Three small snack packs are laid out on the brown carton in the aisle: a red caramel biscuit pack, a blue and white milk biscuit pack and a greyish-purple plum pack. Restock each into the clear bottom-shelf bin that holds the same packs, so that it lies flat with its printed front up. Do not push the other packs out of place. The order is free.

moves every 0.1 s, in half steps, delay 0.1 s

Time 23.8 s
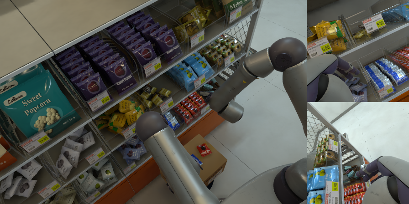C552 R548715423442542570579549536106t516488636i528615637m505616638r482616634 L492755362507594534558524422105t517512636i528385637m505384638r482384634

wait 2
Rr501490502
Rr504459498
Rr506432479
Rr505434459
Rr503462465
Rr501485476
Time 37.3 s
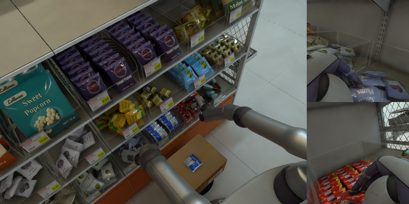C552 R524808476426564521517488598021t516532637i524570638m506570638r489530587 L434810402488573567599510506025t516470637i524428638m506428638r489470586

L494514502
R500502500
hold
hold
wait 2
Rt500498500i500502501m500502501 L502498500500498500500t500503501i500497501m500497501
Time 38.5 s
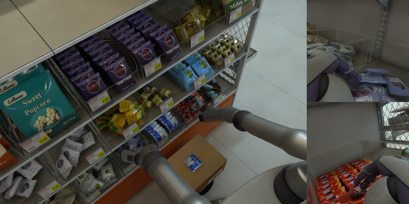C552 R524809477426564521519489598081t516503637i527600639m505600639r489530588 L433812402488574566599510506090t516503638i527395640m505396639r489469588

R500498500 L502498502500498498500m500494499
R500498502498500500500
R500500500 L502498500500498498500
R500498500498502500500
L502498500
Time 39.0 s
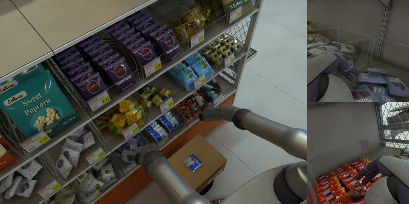C552 R524808477426564521519490598091t516497637i527605638m505606638r489530588 L434812402488574566599508508105t516509637i528388638m505388638r489469588

R500498500498502500500
L502498502502498498500
hold
R500500500498500502500
L502500500
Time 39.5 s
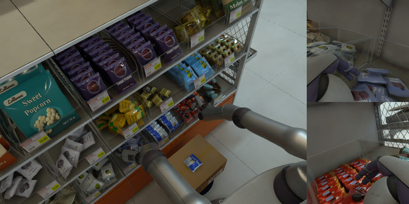C552 R524808477426564521521492598091t516497637i527605638m506606638r489530588 L434812402488574566599507509105t516509637i528388638m506388638r489469588

R500500502500502500500
R500500500500502500500 L502500500500498498500
hold
R500498500
R500484502500500504500
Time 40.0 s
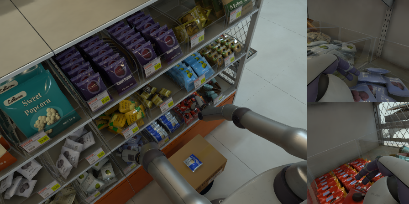C552 R523808477426564521521493597091t516497637i527605638m506606638r489530588 L435812402489574566599506510105t516509637i528388638m505388638r489469588

R504470498502500508500t500503500i500498500m500497500 L502500500
R516460486502494510500t500505500i500496500m500495500 L502500500500498500500
R528458470502488510500t500505500i500496500m500495500 L502498500
R547468449502480508500t500504500i500496500m500495500 L504486500502500500500
R559488431500472504500t500504500i500499500m500498500 L508470498506500500500
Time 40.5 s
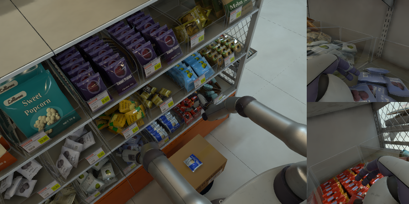C552 R528799472421558518517492598082t516502637i527601638m506601638r489530588 L435811402488574566599506511105t516509637i528388638m505388638r489469588

R565496423500468504500t500502500i500499500m500498500 L514452492510500502500
R563496421500468502500t500503500i500498500m500498500 L522446482512502502500
R563498419500468502500t500499500m500499500 L539458461510504502500
R555502419500468502500t500499500i500499500 L555480439506504502500
R531518414500466502500t500499500 L563492427504506502500
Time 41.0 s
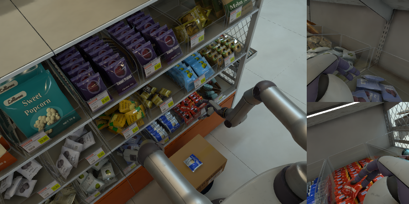C552 R545797450418558497490491599076t516505637i527598638m506598638r489530588 L442800396488568572599507510105t516509637i528388638m505388638r489469588

R503532412498466500500 L563496425504506500500
R487542406498466500500 L563498423504506500500
R481542408500466500500 L559498423506506502500
R479544408500468500500 L547500421508506502500
R477542410500468500500 L535500420510508500500
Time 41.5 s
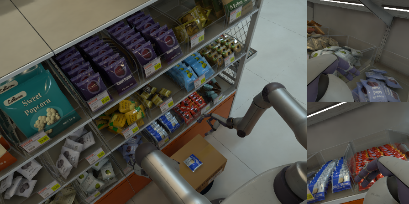C552 R545806427423558475463491593077t516505637i527598638m505598638r489530588 L457798378491566575600508505105t516509637i528388638m505388638r489469588

R479538416500470500500 L523500428510510500500
R481536422500472500500 L517500436510508500500
R485532434500476500500 L511500448510506500500
R487528442500480500500 L509502458508506500500
R489520454500484500500 L504502478
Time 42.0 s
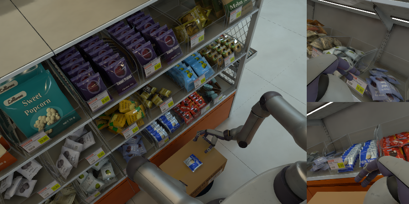C552 R539817403433559454438491578077t516505637i527598638m505598638r489530588 L463797359496559581600508499105t516509637i528388638m506388638r489469588

R491518462500488500500
R496510480500494500500 L500500498502500500500
hold
hold
hold
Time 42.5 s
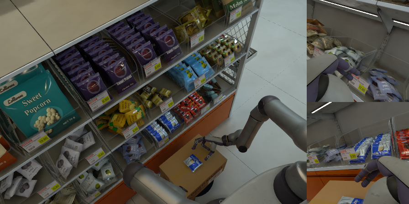C552 R538820396437559449433491574077t516505637i527598638m505598638r489530588 L463797357497557582600508498105t516509637i528388638m505388638r489469588

R486510490
R472520478
R462528469
R460532469
R470536476
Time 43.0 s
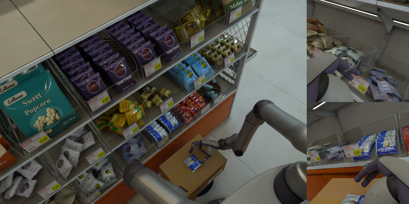C552 R530825391437558449433491573077t516505637i527598638m505598638r489530588 L463797357497557582600508498105t516509637i528388638m506388638r489469588

R482538486
R490532490
R496524494
R498512500
hold
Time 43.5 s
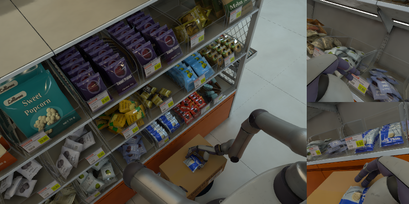C552 R527833388437558449433491574077t516505637i527598638m505598638r489530588 L463797357497557582600508498105t516509637i528388638m506388638r489469588

R500500500
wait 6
Rm500501500
hold
hold
Rm500499500
hold
hold
hold
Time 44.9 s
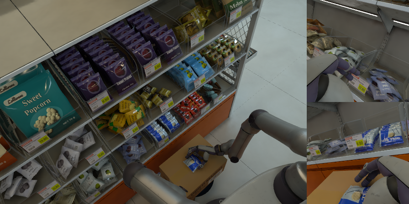C552 R527833388437559450433491574077t516505637i527598638m505598638r489530588 L463797357497557582600508498105t516509637i528388638m505388638r489469588

Rt500501500
Rt500506500i500498500m500497500r500500499
R500500500502498500500t500510500i500496500m500495500r500499495
R500500500502498502500t500511500i500494500m500494499
R500500500502498502500t500510500i500493500m500493499r500499495
Rt500509500i499493500m500493500r500499495
R500500500502498500500t500508499i500494500m500493500r500499495
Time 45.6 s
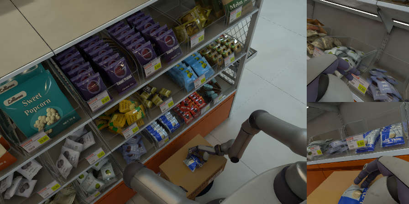C552 R527833388437559449432489573055t517518637i526590638m505590637r489529581 L463797357497557582600508498105t516509637i528388638m506388638r489469588

R500502500502498502500t500507499i500494500m500493500r500499495
Rt500507499i500494499m500492499r500499495
R500500500502498502500t500507499i500494499m500492499r500499495
Rt500506499i500495499m500492499r500500495
R500500500502498502500t500505500i500495500m500494500r500500496
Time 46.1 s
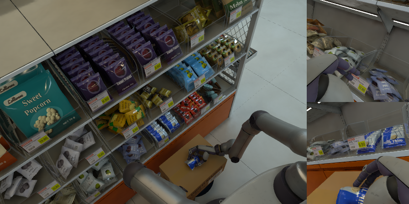C552 R527833389437559450431487571036t517528636i525581637m505581637r489528573 L463797357497557582600508498105t516509637i528388638m505388638r489469588

R500500498502498502500t500505500i500496500m500495500
R500502498502498502500t500505500i500496500m500496500
R500502498502496502500t501506499i500495500m500495499
R502500500504496502500t501505499i500495500m500495499
R502500500504498502500t500505499i500496500
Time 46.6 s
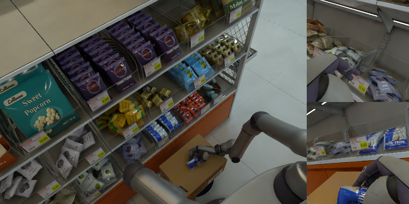C552 R527833388437559449429484569025t517533635i525575637m505575637r489528571 L463797357497557582600508498105t516509637i528388638m505388638r489469588

R500500500502498502500t500501500m500498500
Rt500498501i500499500r500501501
Rt500499501m500499501r500501503
Rr500501504
Ri500499500m500498500
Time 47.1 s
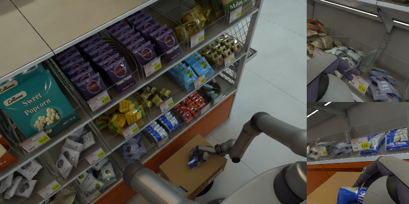C552 R527833388437559449429482568023t517533636i524573637m506573637r489528572 L463797357497557582600508498105t516509637i528388638m506388638r489469588

Rt500502500i500498500r500500503
R500492500500502500500t500501500
R498478502t500501500r500500502
R498464504498504498500t500502500m500498500r500500502
R498454504496506498500i500499500
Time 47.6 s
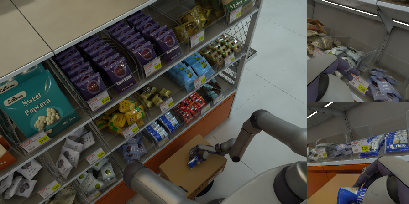C552 R527828389436559450430483569021t517534637i524572638m505571637r489529577 L463797357497557582600508498105t516509637i528388638m505388638r489469588

R496452504498506498500r500500502
R496454504498504498500r500500502
R496470502498502500500t499500500i500499500r500500503
Rr500501503
R500498500500500500500r500501504
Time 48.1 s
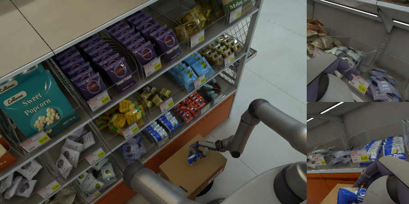C552 R526819389435559452433485572019t516534637i524571638m506570637r489529580 L463797357497557582600508498105t516509637i528388638m505388638r489469588

hold
Rr500500503
Rt501500500
Rr500500502
R494494506498502500500
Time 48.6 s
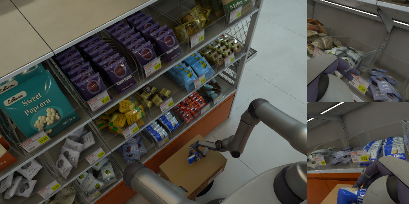C552 R526819390435559452433485572020t516534637i524571638m505570637r489529584 L463797357497557582600508498105t516509637i528388638m506388638r489469588

R482482516498510498500r500501501
R470468530498516498500m500500501
R457456543498522498500
R447448553496528496500r500500501
R441442555496530496500
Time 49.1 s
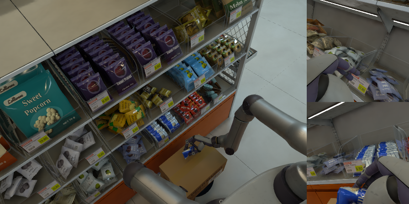C552 R517809399429559462446488583020t517534637i524571638m506570638r489530586 L463797357497557582600508498105t516509637i528388638m506388638r489469588

R439442557498532494500i500499500
R435446563498532494500
R431460571498530494500
R433482575500528492500
R431496579502526492500
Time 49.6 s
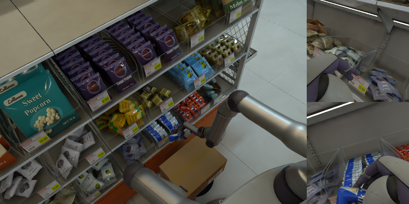C552 R501798416424561479468492594020t517534637i524571638m505570638r489530587 L463797357497557582600508498105t516509637i528388638m505388638r489469588

R431504581502524492500
R437508573502522490500
R443514565504518490500
R453526551504510492500
R470538534506502494500
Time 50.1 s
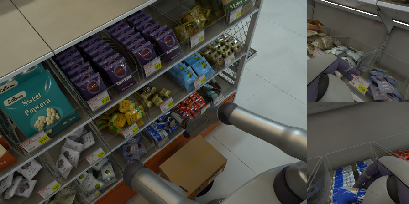C552 R484800436426567494485492599020t517534637i524571638m505570638r489530587 L463797357497557582600508498105t516509637i528388638m505388638r489469588

R484542518508498494500
R494538510508498496500
R498524506506498498500
hold
R502504502
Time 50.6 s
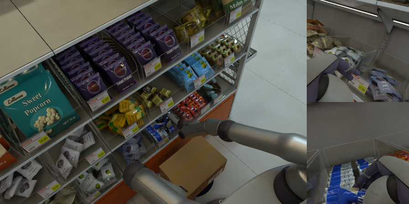C552 R481808440428569496483488598020t517534637i524571638m506570638r489530587 L463797357497557582600508498105t516509637i528388638m506388638r489469588

hold
hold
hold
R500500500500502500500
R500498500498502500500t499492501i501507501m500508501
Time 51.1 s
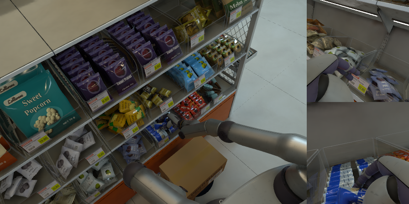C552 R481809440428569496483488598020t517534637i524571638m505570638r489530587 L463797357497557582600508498105t516509637i528388638m505388638r489469588

R500498500498502500500t499474502i502524502m500524502r500500501
R500498500498502498500t500465500i503532500m500534500r500501502
Rt501469499i503528499
R500496500498502500500i502517498m500517498
R500498500
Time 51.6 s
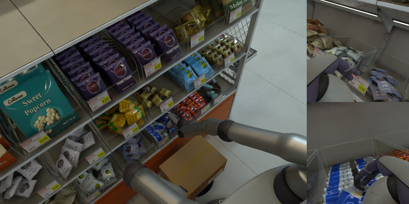C552 R481808440428570496485490598096t517494637i528607638m505606639r489531588 L463797357497557582600508498105t516509637i528388638m506388638r489469588

R500498502498502500500
R500500500
hold
R500498500
R500498500498502500500
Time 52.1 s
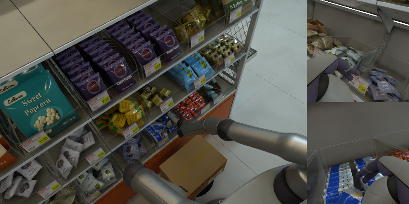C552 R481808440428569496486491599101t517493637i528610638m506610638r489531588 L463797357497557582600508498105t516509637i528388638m506388638r489469588

hold
hold
hold
R500500500498502500500
hold
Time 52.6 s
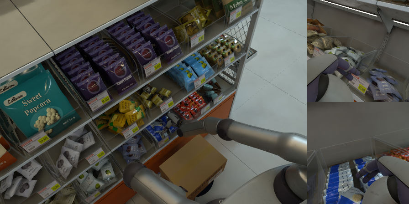C552 R481807440428569497487492599101t517493637i528610638m505610638r489531588 L463797357497557582600508498105t516509637i528388638m505388638r489469588

hold
hold
hold
R500500500498500500500
R500500500498502500500
hold
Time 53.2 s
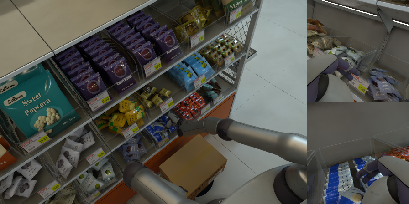C552 R481807440428569496488493599101t517493637i528610638m505610638r489531588 L463797357497557582600508498105t516509637i528388638m505388638r489469588

R500498500
R500486498500500504500
R498472496500500508500
R506460484500498512500
R518458468500498512500
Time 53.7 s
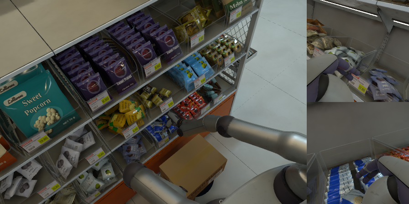C552 R481804440426567497489493599101t517493637i528610638m506610638r489531588 L463797357497557582600508498105t516509637i528388638m505388638r489469588

R539470449500496510500
R553488433500494506500
R559496427498494504500
R561498425498494504500
R563500427500494504500
